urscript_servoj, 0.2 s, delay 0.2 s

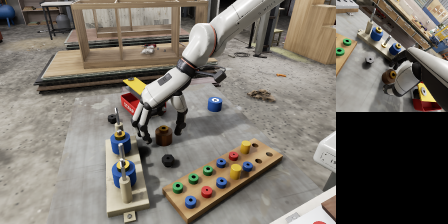R joints 48 21 110 42 28 -80, 527 -396 883, 0 -1 -100, 96 -29 0, 73, tips 22 18 176, 34 113 178, 9 113 178, -14 58 92, -31 56 81. Torso joints 477. Base. Camera 815 68 1284, -48 -71 -52, -83 56 -1
servoj([0.8432, 0.3710, 1.9115, 0.7340, 0.4824, -1.3886])
rq_move(118)
set_thumb([0.022, 0.018, 0.176])
set_index([0.034, 0.113, 0.178])
set_middle([0.009, 0.113, 0.178])
set_ring([-0.014, 0.058, 0.092])
set_little([-0.031, 0.056, 0.081])
set_torso([0.477])
set_base([0.000, 0.000, 0.0000])

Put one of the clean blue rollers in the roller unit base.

servoj([0.8463, 0.3098, 1.8877, 0.5913, 0.5536, -1.2719])
rq_move(119)
set_thumb([0.021, 0.019, 0.177])
set_ring([-0.014, 0.058, 0.094])
set_little([-0.031, 0.056, 0.084])
set_base([0.000, 0.000, 0.0001])
